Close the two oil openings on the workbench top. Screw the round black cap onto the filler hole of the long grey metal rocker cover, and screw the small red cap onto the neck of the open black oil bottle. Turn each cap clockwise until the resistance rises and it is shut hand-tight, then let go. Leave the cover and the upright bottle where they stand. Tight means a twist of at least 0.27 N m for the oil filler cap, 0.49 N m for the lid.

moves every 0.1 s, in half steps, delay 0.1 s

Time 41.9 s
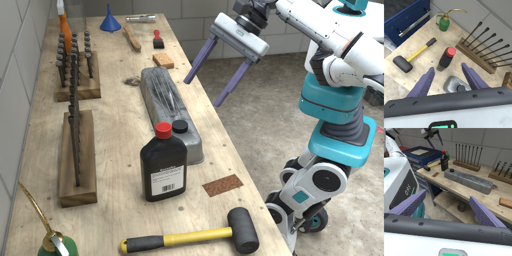C537 R589602572450548428424517563128e660627654 L511609424448581473421467552080e604581402

hold
hold
hold
hold
hold
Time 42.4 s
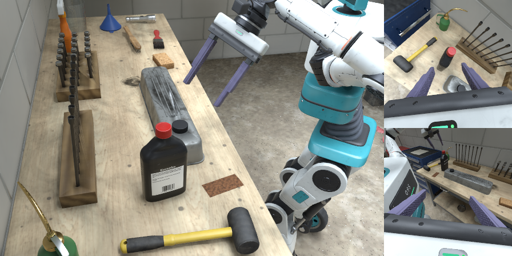C537 R589602572450548428424517563128e660627654 L511609424449582473421467552080e603580402

hold
hold
hold
hold
hold
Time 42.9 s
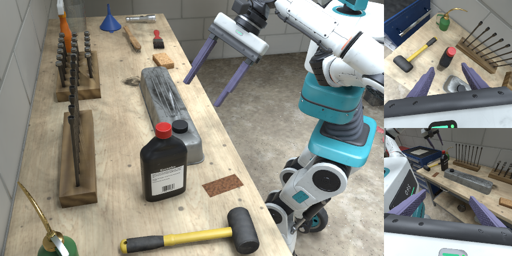C537 R589602572450548428424517563128e660627654 L511609424449582473421467552080e603580402

done
